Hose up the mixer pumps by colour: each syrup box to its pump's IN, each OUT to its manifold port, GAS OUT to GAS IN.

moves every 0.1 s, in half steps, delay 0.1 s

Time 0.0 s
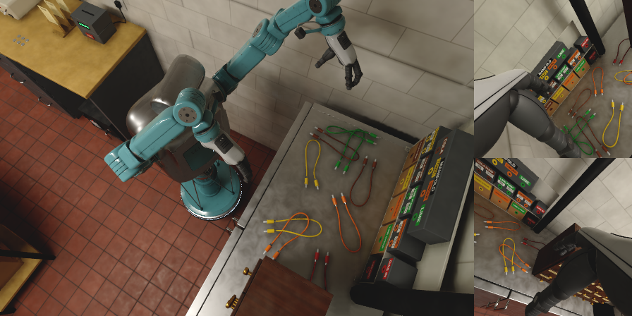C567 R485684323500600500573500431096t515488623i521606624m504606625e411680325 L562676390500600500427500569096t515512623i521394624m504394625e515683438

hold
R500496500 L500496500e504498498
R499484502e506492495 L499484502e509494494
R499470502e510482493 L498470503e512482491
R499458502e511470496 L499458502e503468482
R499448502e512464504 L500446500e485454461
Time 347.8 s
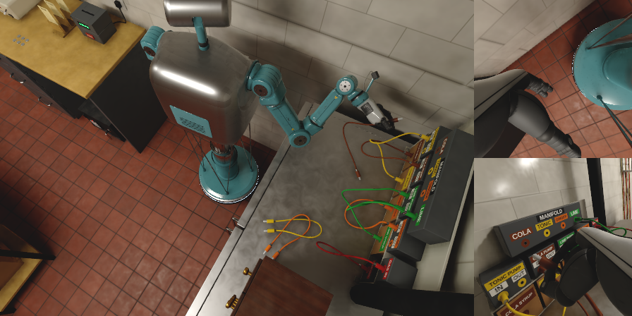C567 R631738382586548482491479403004t518534606i518559608m506545562e551776392 L415906482470566431486425435096t515512623i521394624m504394625e406789480

R488518486496512499500
R477534470491524498500
R475538463498530499500e478518519
R479536462512532501500e496516545
R486534462520530503500e508512559
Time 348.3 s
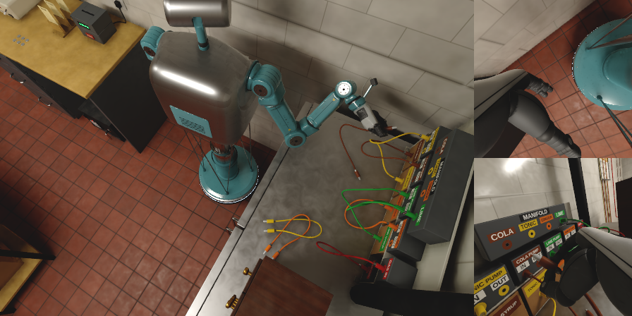C567 R626745374581548466472480406004t518534606i518559608m506545562e547779396 L415906482470566431486425435096t515512623i521394624m504394625e406789480

R493532460523528503500e514506561
R497530458526522502500e523498560
R503528457529518502500e529492555
R507526458533514500500i501493496
R510524460534510501500
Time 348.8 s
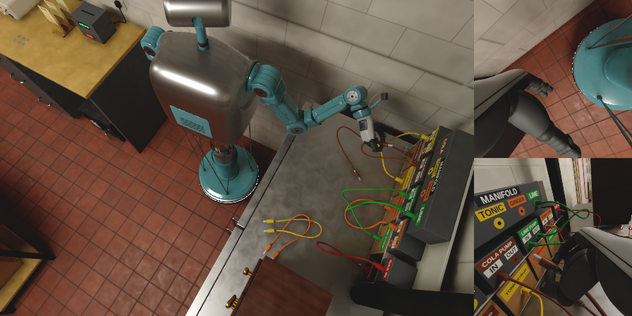C567 R626753363573558465454503411004t518534606i518559608m506545562e553778410 L415906482470566431486425435096t515512623i521394624m504394625e406789480

R515524461534508501500t501509496i502491495
R518524463534504501500t501507498i501494497
R518522466534500501500t501508497i501492496
R517522468536498502500t501510496i502491495
R519524469536498502500t501511494i502490494
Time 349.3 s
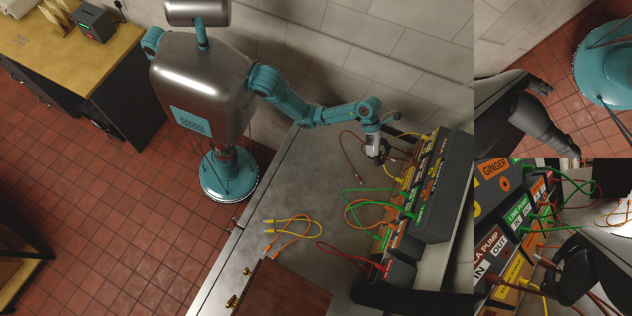C567 R630760354571568484452531418003t518534606i518559608m506545562e563771411 L415906482470566431486425435096t515512623i521394624m504394625e406789480

R523524470535494504500t502513493i503488493
R530526467531488506500t502514493i503487492e533462470
R537524465526486505500t502514493i502486492e529460462
R544520465516490502500i498486491
R546514469t504514493i496486491
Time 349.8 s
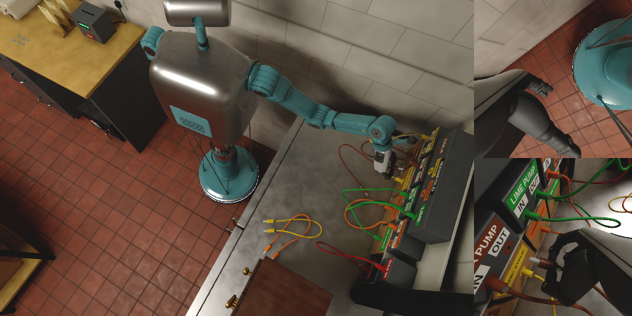C567 R639767346569572508457550425002t517535605i519559607m506545562e572760404 L415906482470566431486425435096t515512623i521394624m504394625e407788480

R529506482
Ri503486493
R500498500
hold
hold
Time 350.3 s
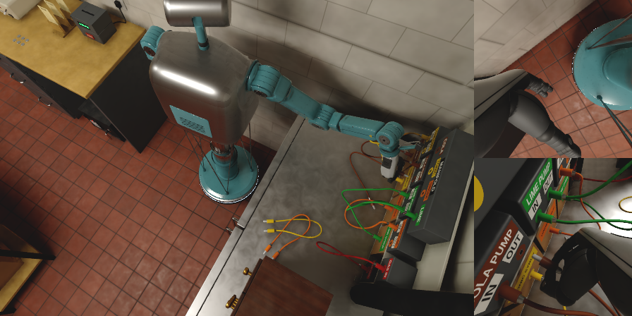C567 R643768344569571508457550425002t518535606i518559608m506545562e573758402 L415906482470566431486425435096t515512623i521394624m504394625e407788480

hold
hold
hold
hold
hold
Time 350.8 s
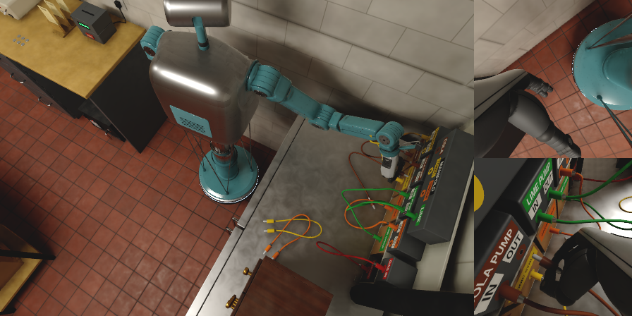C567 R643768344570571508457550425002t519535606i518559608m506545562e573758402 L415906482470566431486425435096t515512623i521394624m504394625e407788480

hold
hold
hold
hold
hold
hold
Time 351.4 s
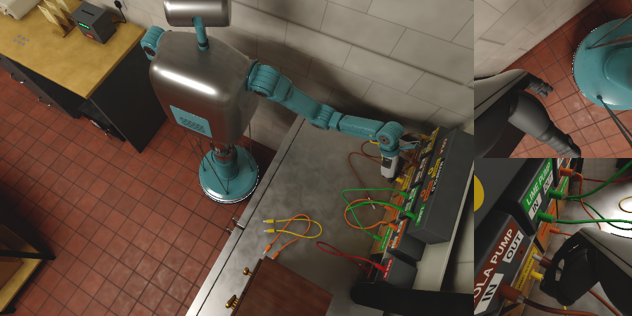C567 R643768344569571508457550425002t519535606i518559608m506545562e573758402 L415906482470566431486425435096t515512623i521394624m504394625e407788480

Rt501514493i503485491
hold
hold
hold
hold
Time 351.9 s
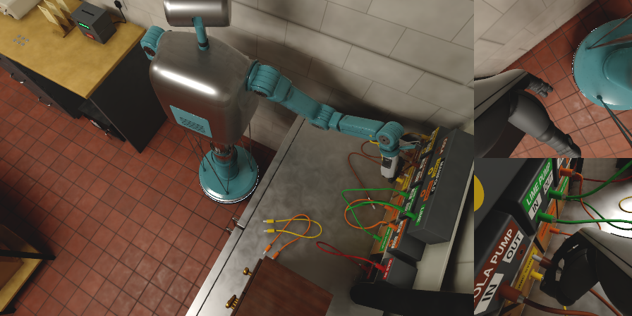C567 R643768344569571508457550425002t519535606i519559608m506545562e573758402 L415906482470566431486425435096t515512623i521394624m504394625e407788480

hold
hold
hold
hold
hold
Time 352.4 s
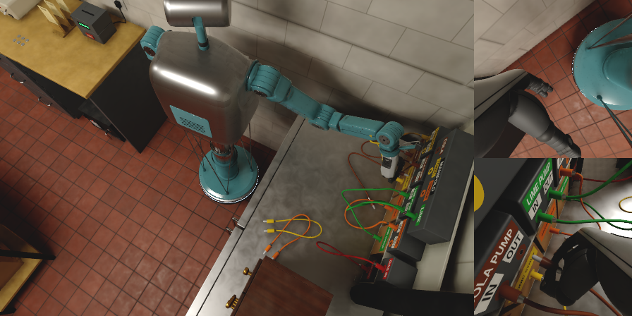C567 R643768344569571508457550425002t519535606i519559608m506545562e573758402 L415906482470566431486425435096t515512623i521394624m504394625e407788480

hold
hold
hold
hold
hold
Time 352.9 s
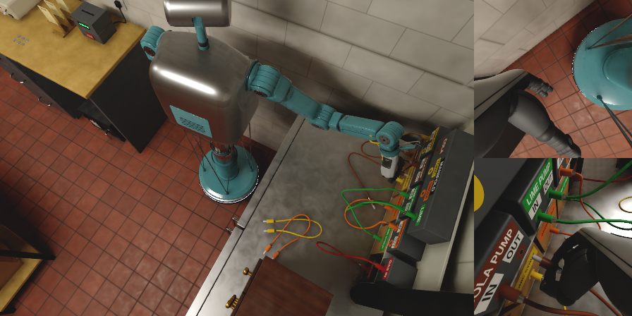C567 R643768344569571508457550425002t519535606i519559608m506545562e573758402 L415906482470566431486425435096t515512623i521394624m504394625e407788480

hold
hold
hold
hold
hold
hold
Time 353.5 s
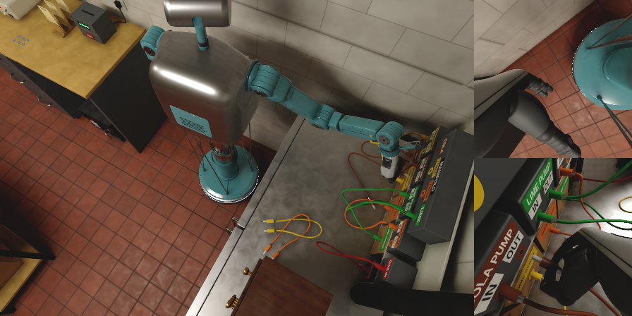C567 R643768344569571508457550425002t519535606i519559608m506545562e573758402 L415906482470566431486425435096t515512623i521394624m504394625e407788480

hold
hold
hold
hold
hold
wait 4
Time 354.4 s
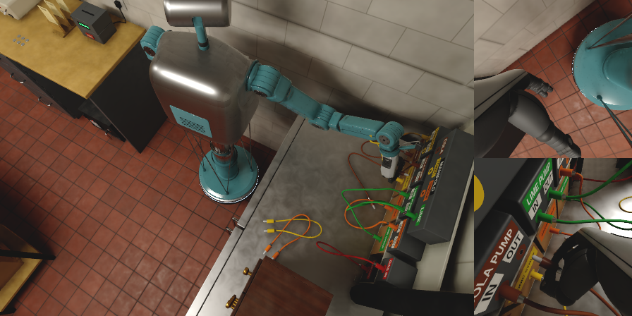C567 R643768344569571508457550425002t519535606i519559608m506545562e573758402 L415906482470566431486425435096t515512623i521394624m504394625e407788480

hold
hold
hold
hold
hold
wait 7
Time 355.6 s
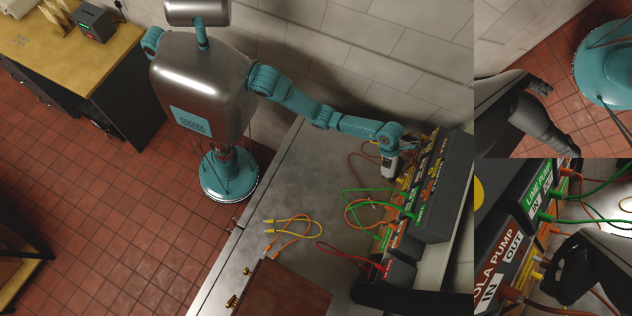C567 R643768344569571508457550425002t519535606i519559608m506545562e573758402 L415906482470566431486425435096t515512623i521394624m504394625e407788480

hold
hold
hold
hold
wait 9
R507502498500504503500t501513494
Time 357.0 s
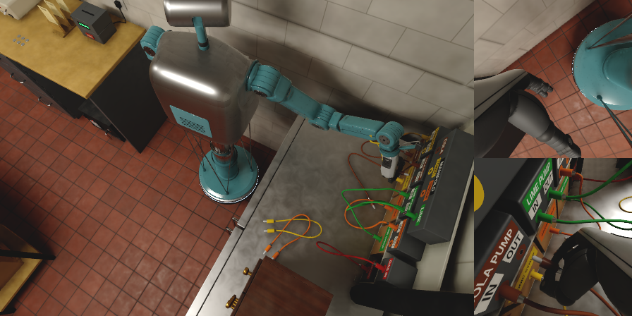C567 R643768344569571508457550425002t519535606i519559608m506545562e573758402 L415906482470566431486425435096t515512623i521394624m504394625e407788480

R513504492502506504500t500512495i502487492
R516504492504508505500t501511495i502488492
R516502492502508504500t501510495i502489493
R515502494500506503500t501510495i502490494
R515500494t500510495
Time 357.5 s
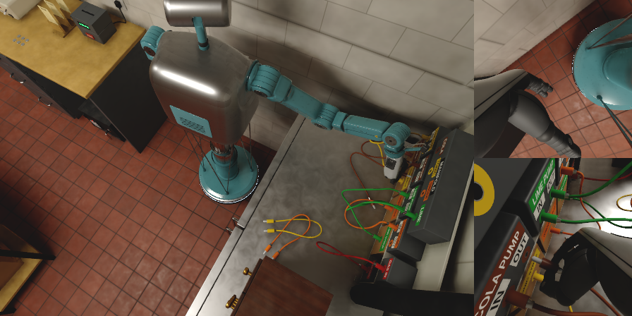C567 R646769342567574505451549428003t519534607i519559607m506545562e576754400 L415906482470566431486425435096t515512623i521394624m504394625e407788480

R510498493i501491495
R506494492
R502490491t500509495
R499486492
R500486493
